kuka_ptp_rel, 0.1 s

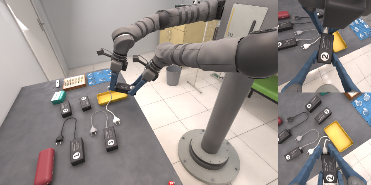R joints 86 5 -88 55 -142 96 40, 733 -34 149, 34 -8 -94, -30 -95 -2, 22. L joints 93 23 -109 102 -149 64 -122, 632 -6 130, 60 -24 -77, -37 -93 0, 49. Camera 690 587 562, -12 -78 -61, -98 20 -7

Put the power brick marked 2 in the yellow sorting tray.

R: PTP_REL {A1 0.04, A2 -0.39, A3 0.08, A4 -1.15, A5 0.22, A6 -0.29, A7 -0.63}
L: GRIP(38.8)
